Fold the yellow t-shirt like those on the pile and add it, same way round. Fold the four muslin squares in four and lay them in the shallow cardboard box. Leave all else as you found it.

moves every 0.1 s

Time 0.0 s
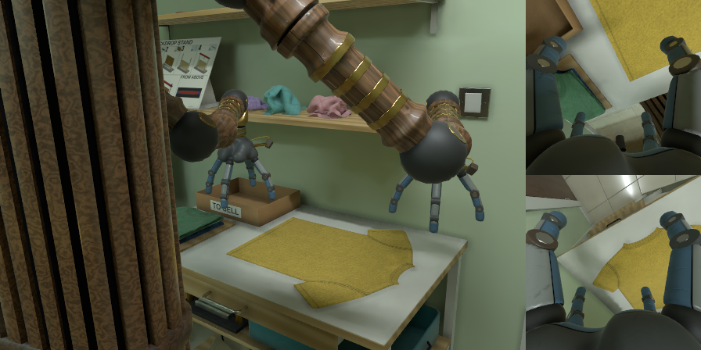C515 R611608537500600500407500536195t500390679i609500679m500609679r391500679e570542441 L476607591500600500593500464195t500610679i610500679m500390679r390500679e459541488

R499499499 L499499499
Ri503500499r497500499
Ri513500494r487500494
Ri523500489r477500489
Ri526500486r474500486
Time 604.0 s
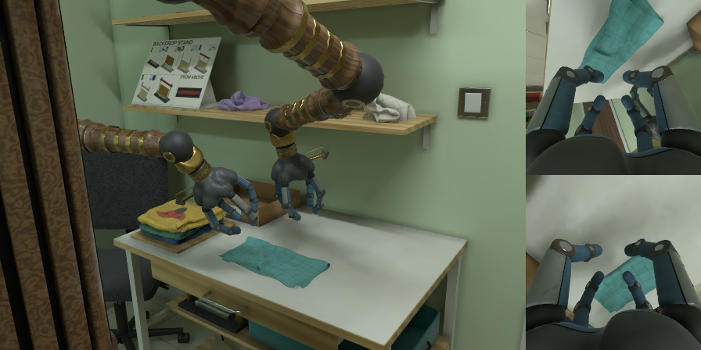C515 R525617575524597504446517418062t500459679i541500679m500541679r459500678e545513481 L481609542554580526444511582054t500537679i537500679m500463679r463500679e349542563

R498494494499509499500 L493487497505514500500
R498493495499509499500 L494488497505514499500
R498493495499509500500r499500500 L494489497506514499500
R498494495499509500500t500504499i495500499m500495499r504500499 L494489497506514500500
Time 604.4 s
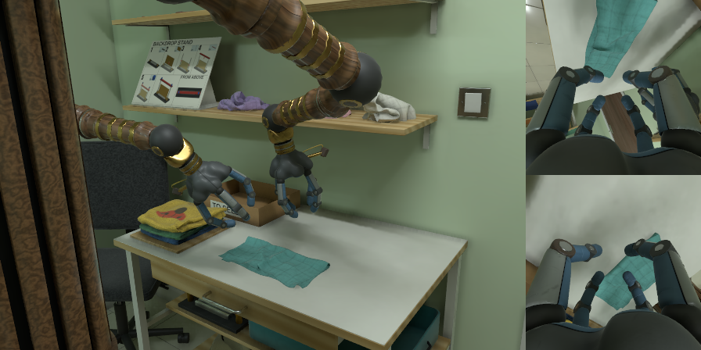C515 R524614573525597499435516426062t500459679i541500679m500541679r459500678e544514481 L479604541560577521463503593054t500537679i537500679m500463679r463500679e346531572

R498494495499508500500t500501500i499500500m500499500r501500500 L494489497505514500500
R497494495499508499500t500503499i496500499m500496499r504500499 L495489497506513499500
R497495496500509499500t500499500i501500500m500501500r499500500 L495489496507513498500
R497495496500509499500r499500501 L495489496508512497500
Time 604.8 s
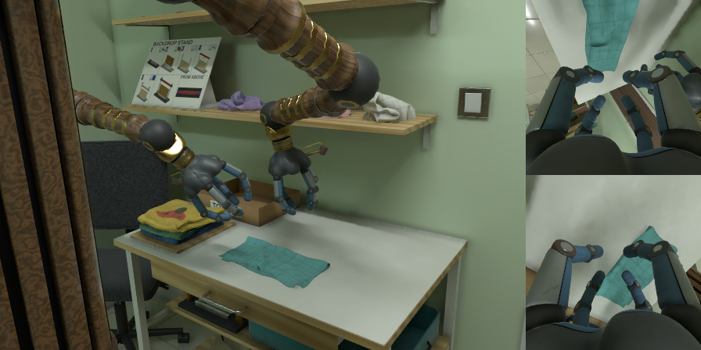C515 R523612572526597495425517436057t500461678i538500678m500538678r462500678e543514482 L476599540565574516483494598054t500537679i537500679m500463679r463500679e345520578

R497495495500509498500 L495489496508512497500
R497495495499509498500 L496490496508512497500
R497495496499509498500t500501500i500500501m500500501r501500500e495496507 L496490497509512497500
R498495496500509498500t500502499i496500499m500496499r505500498 L496490497509512497500
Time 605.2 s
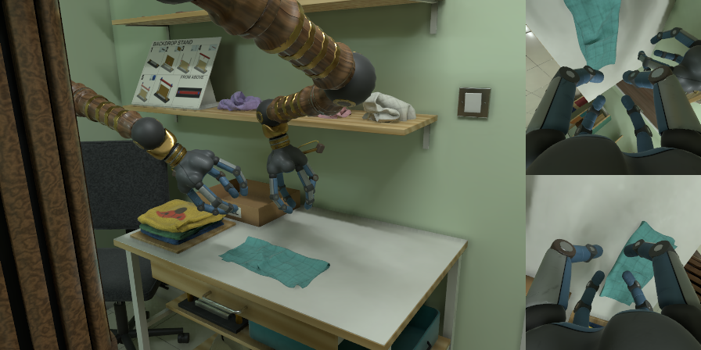C515 R522610570528596491418519447059t500461678i539500679m500539679r461500679e542514484 L475594539571569513501480598054t500537679i537500679m500463679r463500679e343513582

R498494496500509498500t500501500i499500500m500499500r501500500 L495490497508512497500
R497495496499509498500t500500501 L496490497509511497500
R497495496499509498500t500500501 L496491496509511497500
R498496496500509498500t500501499i497500499m500496499r504500499 L496491496508512497500
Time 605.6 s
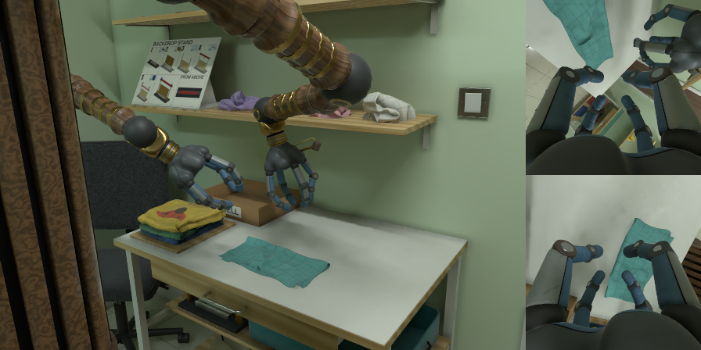C515 R521608569529595486411521459057t500462679i538500678m500538678r462500679e540514485 L473590537576565509517467593054t500537679i537500679m500463679r463500679e341506585

R498496496500509498500t500501500i500500501m500500501r499500500 L497491497508512497500
R498496495500509498500m500501500r499500500 L497491497509512497500
R498495495500508498500i501500501m500501501r499500501 L497491497509512497500
R498496496499508498500 L497492497509512497500
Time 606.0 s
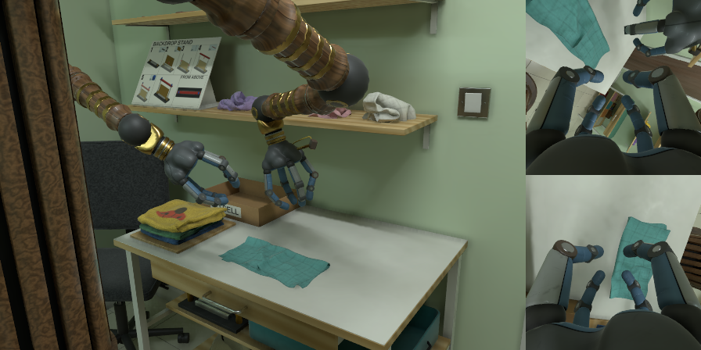C515 R520606567530594482407524471056t500462679i538500679m500538679r462500679e539514486 L472586537580560503532454583054t500537679i537500679m500463679r463500679e340498587

R497496496499509498500 L497492497508511498500
R497497497500508498500 L498493497507510498500
R499497497500507499500 L499494498507509498500
R500497497500505499500 L499495498505507498500
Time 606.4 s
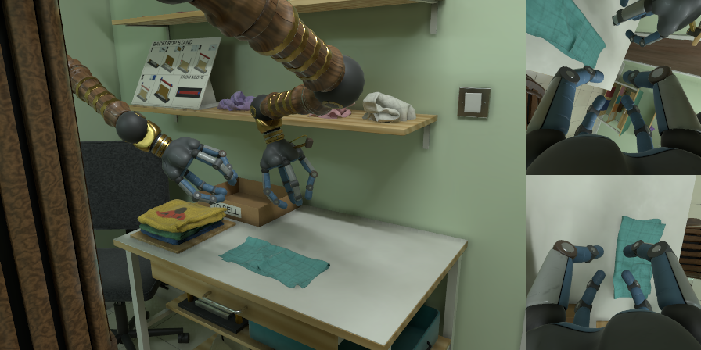C515 R519605566529593478405526482055t500462679i538500679m500537679r462500679e537515488 L471584536581558498542444571054t500537679i537500679m500463679r463500679e340491589

R500498497500503499500 L499497498503505498500
hold
R499499498500501500500
hold
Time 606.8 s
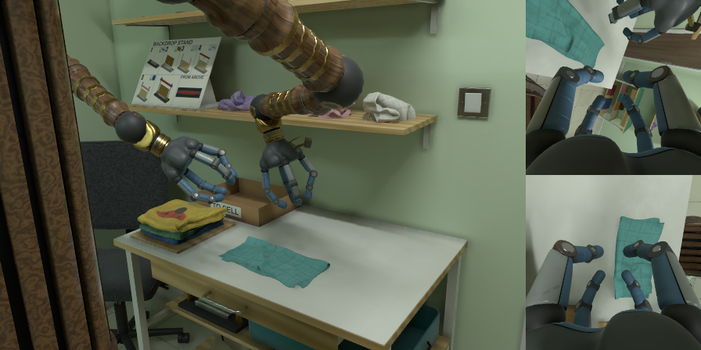C515 R519605566529593477405526485055t500462679i538500679m500537679r462500679e537515488 L470583536582557496543442569054t500537679i537500679m500463679r463500679e339490589

hold
R501499499
hold
L501499498
hold
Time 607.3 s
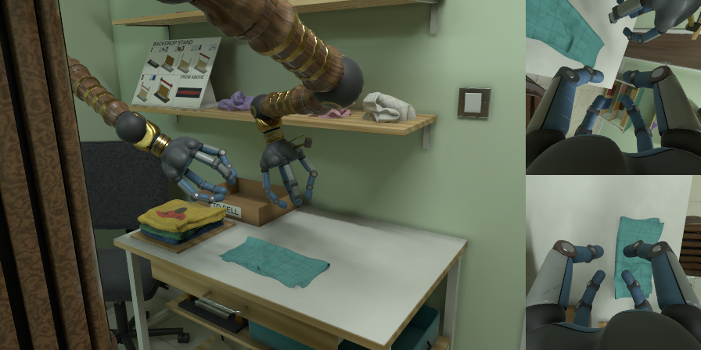C515 R519605566529593477405526484055t500462679i538500679m500537679r462500679e537515488 L471583536582557496543442569054t500537679i537500679m500463679r463500679e339490589

L501499498
hold
L500499498
hold
B500503500
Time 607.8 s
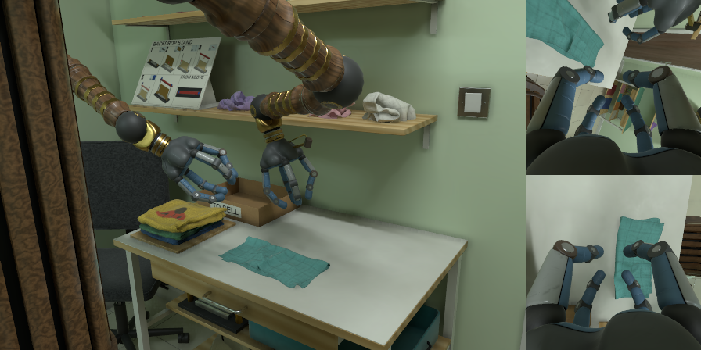C515 R519605566529593477405526484055t500462679i538500679m500537679r462500679e537515488 L471583536582557496543442569054t500537679i537500679m500463679r463500679e340490589

B500512500
B500525500
B500536500
L495500502500500500500 B500544500
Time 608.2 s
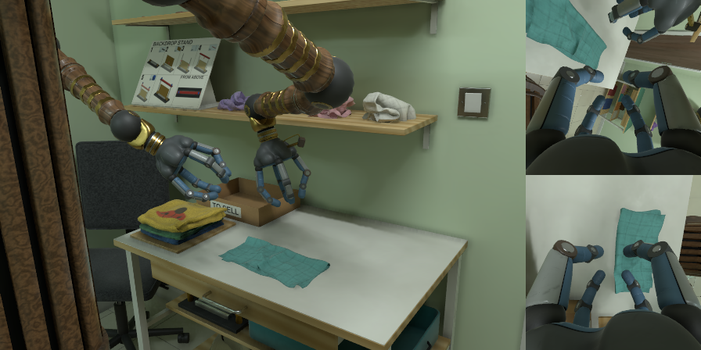C515 R512605571529593478405526485055t500462679i538500679m500537679r463500679e529515494 L464583541582557496544442569054t500537679i537500679m500463679r463500679e332490595

B500548501
B500548501
L501499498 B500543500
B500535500
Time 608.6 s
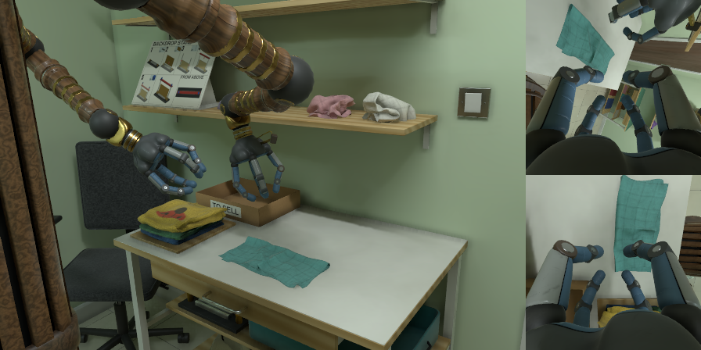C515 R494605586530593477405527484055t500462679i538500679m500537679r462500679e512515507 L445583555582557496543442569054t500537679i537500679m500463679r463500679e315490608

B500525500
B500512500
hold
hold
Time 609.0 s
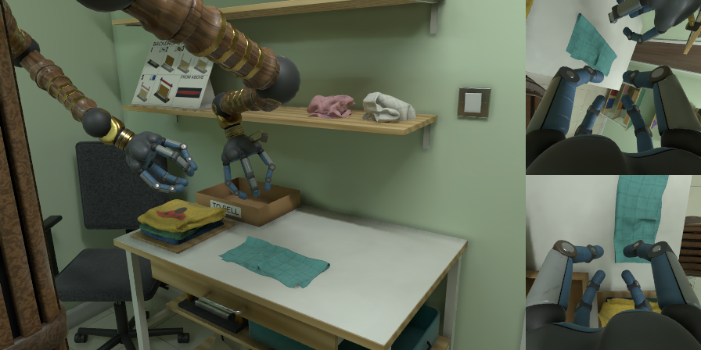C515 R489605589530593477405527484055t500462679i538500679m500537679r462500679e507515510 L441583559582557496543442569054t500537679i537500679m500463679r463500679e311490612

hold
hold
hold
hold
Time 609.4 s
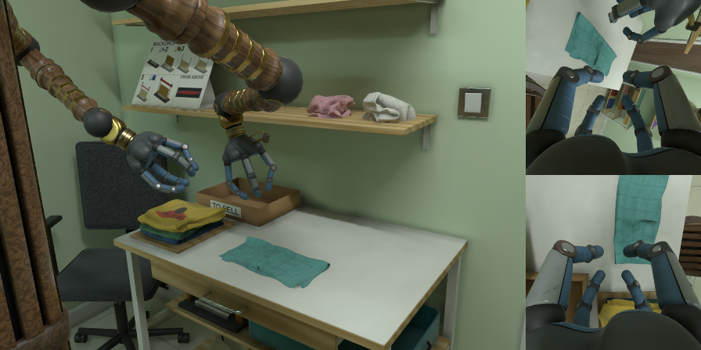C515 R489605589529593477405526484055t500462679i538500679m500537679r462500679e507515511 L441583558582557496543442569054t500537679i537500679m500463679r463500679e310490612

hold
hold
hold
hold
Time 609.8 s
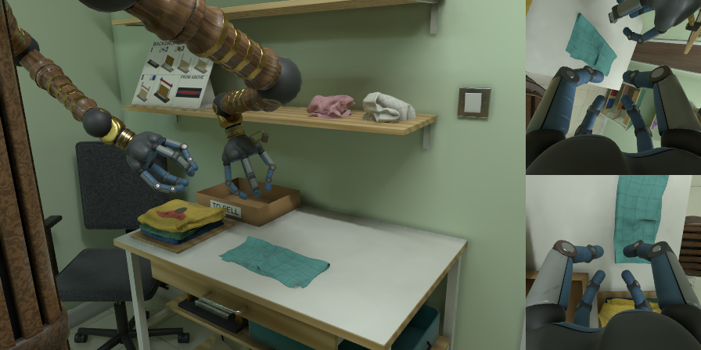C515 R489605589529593477405526484055t500462679i538500679m500537679r462500679e507515511 L441583558582557496543442569054t500537679i537500679m500463679r463500679e310490612

R500502499 L500502499
R499508499e497509503 L499509499e500509500
R499516498e498518502 L499517499e501517500
R500523498e497522502 L500522499e501523500
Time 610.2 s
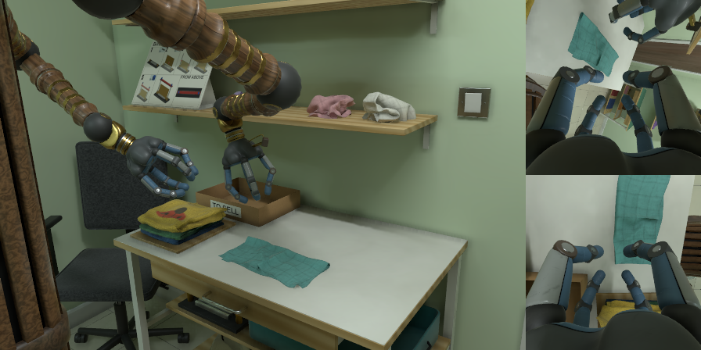C515 R489609589529593477405526484055t500462679i538500679m500537679r462500679e507519511 L441588558582557496543442569054t500537679i537500679m500463679r463500679e310494612

R501524499e496522502 L501523499e501524499
R500521499e497521502 L501521498e501521500
R500518498e498520502 L500519498e501519501
R500516498e499519502 L500516499e502517501
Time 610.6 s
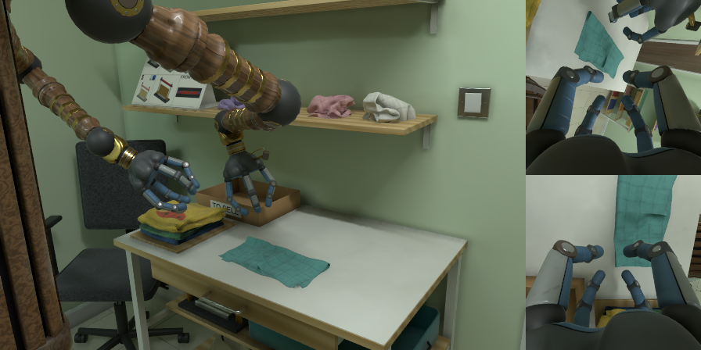C515 R489620589529593477405526484055t500462679i538500679m500537679r462500679e506529511 L441598558582557496543442569054t500537679i537500679m500463679r463500679e310505611

R500511498e500515502 L500511499e502511502
hold
hold
hold
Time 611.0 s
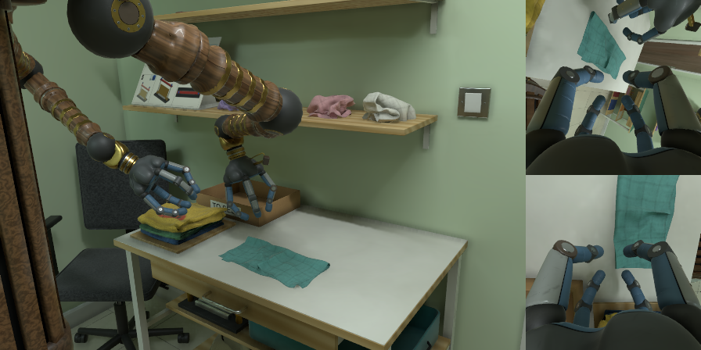C515 R489622589530593477405526484055t500462679i538500679m500537679r462500679e507532511 L441600558582557496543442569054t500537679i537500679m500463679r463500679e310507612

hold
hold
R499503497499500499500
R498508495498500498500t500499500i501500500m500502500r498500500
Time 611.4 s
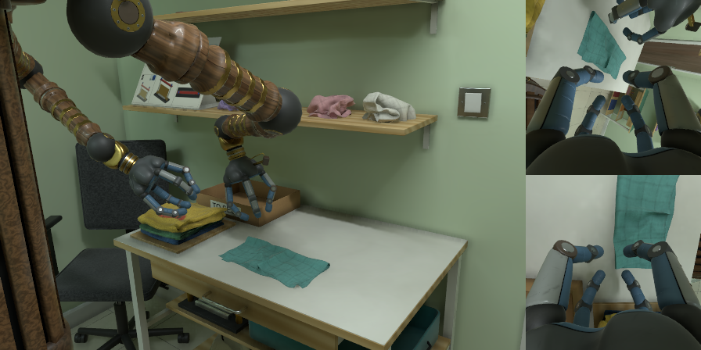C515 R489623589530592477405527484055t500462679i538500679m500537679r462500679e506533511 L441601558582557496543442569054t500537679i537500679m500463679r463500679e310507612

R496512492498500497500
R495515491497500496500t500498500i502500500m500502500
R496518492497499496500t500498500m500502500r498500500
R498518494497499496500
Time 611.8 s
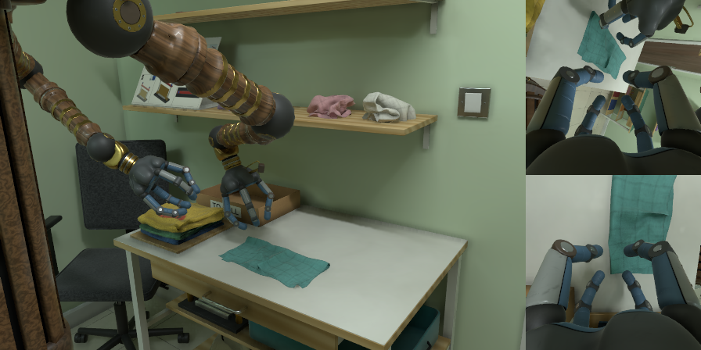C515 R488630586535590473407531483059t500460679i540500679m500540679r460500679e502536513 L441601558582557496543442569054t500537679i537500679m500463679r463500679e310507612

R499517495498500496500
R501517496499500498500
R501516497499500499500
R501514498
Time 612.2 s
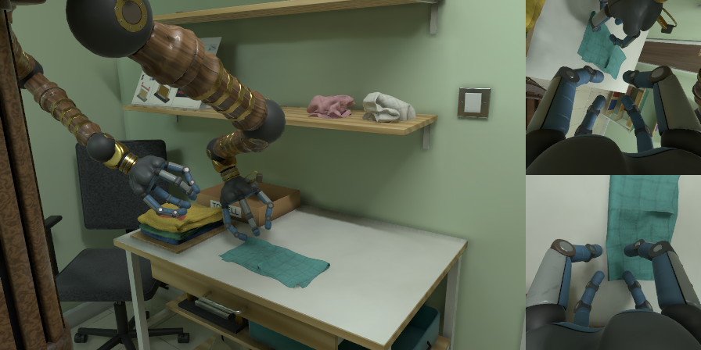C515 R488638584538587470408534481061t500460679i540500679m500540679r459500679e497539514 L441601558582557496543442569054t500537679i537500679m500463679r463500679e310507612

R501510498
R501506498
R500503498
hold
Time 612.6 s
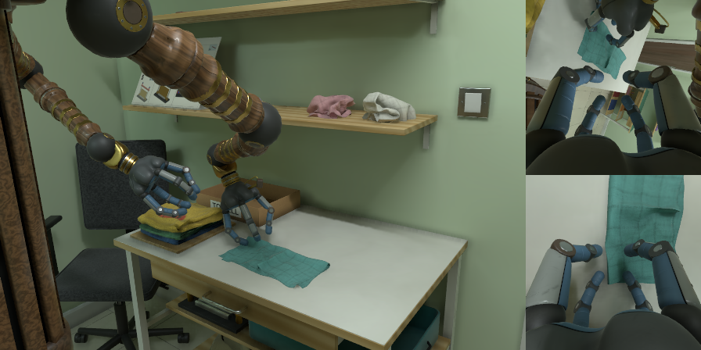C515 R488641584539587470408535482061t500460679i540500679m500540679r459500679e495540514 L441601558582557496543442569054t500537679i537500679m500463679r463500679e310507612

hold
R500499499
hold
R500500499
hold
R500500498
